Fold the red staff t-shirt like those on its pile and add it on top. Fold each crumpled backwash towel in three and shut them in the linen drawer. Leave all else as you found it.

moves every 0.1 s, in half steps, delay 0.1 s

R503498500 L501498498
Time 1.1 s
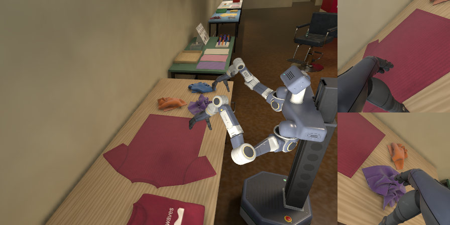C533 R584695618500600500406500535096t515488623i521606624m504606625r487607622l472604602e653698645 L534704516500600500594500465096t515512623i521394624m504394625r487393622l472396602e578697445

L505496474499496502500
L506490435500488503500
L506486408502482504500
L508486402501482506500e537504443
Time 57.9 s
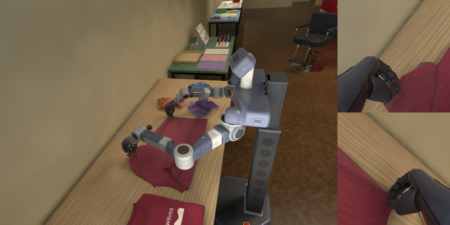C533 R483738610493600503405492529000t516541623i521556626m504556625r487550622l472552610e582708632 L426726499495600503576506435000t516459622i521444625m504444624r488448621l472446609e505678428

R511490496502500504500 L530468490502490501500e515470476
R512490497502500504500 L533470489502490501500
R512490497501500506500 L534470491503490502500
R511488498501500506500 L532468491502488504500
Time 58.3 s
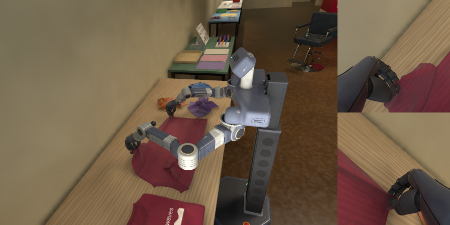C533 R484736609489599504405489529000t516541623i521556626m504556625r487550622l472552610e584709632 L432719497493600505581508442000t516459622i521444625m504444624r488448621l472446609e509672422

R512490497502500504500 L533470489500488503500
R510492497500500503500e505496504 L526478492502492501500
hold
hold
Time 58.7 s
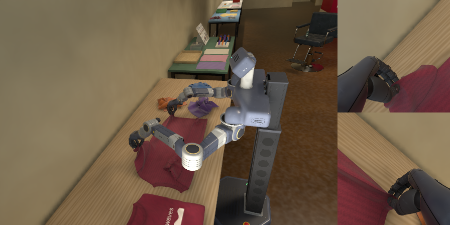C533 R486734608486599504405486529000t516541623i521556626m504556625r487550622l472552610e586709632 L437714495491599505585511448000t516459622i521444625m504444624r488448621l472446609e513668417

hold
hold
hold
R504496498 L504496501
hold
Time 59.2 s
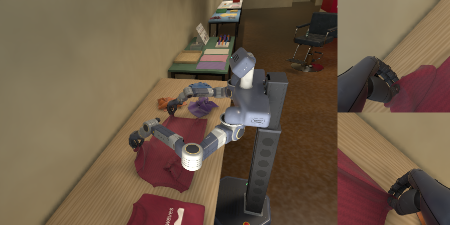C533 R486734608486599504405486529000t516541623i521556626m504556625r487550622l472552610e587709633 L437714495491599506585510448000t516459622i521444625m504444624r488448621l472446609e513668417

hold
hold
R507496498500500503500 L518490496502496501500e509488492
R512494497502500504500 L533482489500492503500e522476481
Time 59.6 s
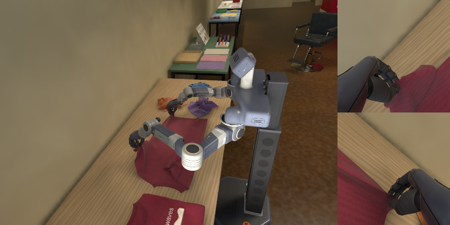C533 R486734608486599504405486529000t516541623i521556626m504556625r487550622l472552610e587709633 L438713495491599506585511448000t516458622i521444625m504444624r488448621l472446609e513668417

R515492496502500504500 L540478487500490503500
R514492498502500504500 L541478488500488503500
R512492497501500506500 L538478489502490504500
R514494495501500506500 L538480489503490502500
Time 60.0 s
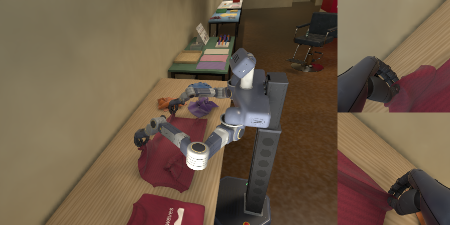C533 R489732608483598505406482529000t516541623i521556626m504556625r487550622l472552610e589710633 L446709492488599505588513455000t516458622i521444625m504444624r488448621l472446609e519663412

R514496495502500504500 L544488488502488501500
R516498495502500504500 L551500485500488503500e527488480
R518500496501500506500 L552504484502488504500e531490478
R519500494502500507500 L554502485502488504500t501489496
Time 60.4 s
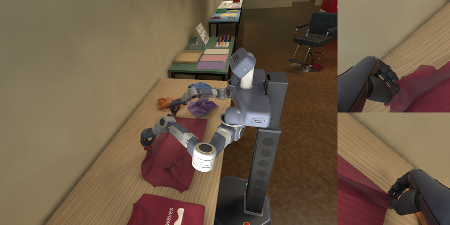C533 R492732607479598507407478529000t516541623i521557626m504556625r487550622l472552610e593712632 L456707489485599506592516463000t515458622i521444625m504444624r488448621l472446609e525661408

R519502494501500506500 L554504485500488503500
R516500495501500506500 L552506484500488503500
R515502496502500504500 L548514486500488503500l500501500e522502487
R515504496502500504500 L544520488500486503500e517504488
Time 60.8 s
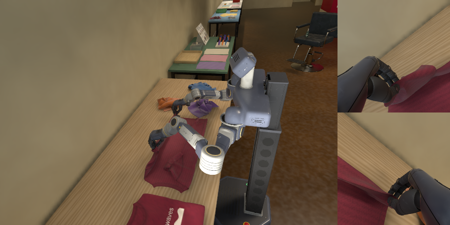C533 R495732605475597507408474529000t516541623i521557626m504556625r487550622l472552610e598715630 L467709486482598505594519472000t515458622i521444625m504444624r488448621l472446609e532660403

R515506496502500507500 L542524487500486503500e513514490
R515506496502500507500i499490496 L542524487500488503500e513520490
R514506495501500506500 L543526489499488504500e506516495
R514508495501500506500 L541526488499488504500
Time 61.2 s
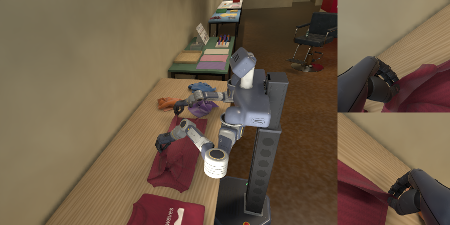C533 R498733605471595509409469528000t516541623i521557626m504556625r487550622l472552610e603718628 L476714483478598504596522482000t515458622i521444625m504444624r488448621l472447609e536663401

R512508497502500504500 L536526489500488503500
R511506496502500504500 L532528491500488503500
R510508497502500504500 L529530494500488503500
R510508497501500506500 L528530493500490503500
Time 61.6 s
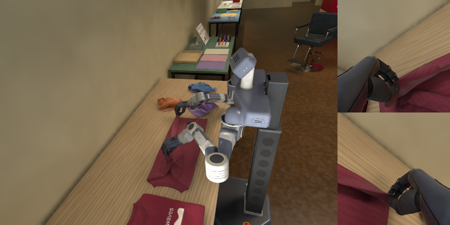C533 R500735604468594510410466528000t516541623i521557626m504556625r487550622l472552610e607721626 L483720481475597502596525491000t515458622i521444625m504444624r488448621l472447609e537668400

R511508498501500506500 L528528493499490504500
R511506498502500504500 L529528491499488504500
R510508497502500504500 L525532493499490502500e486526509
R507510498501500506500 L518534496499490502500e482528511
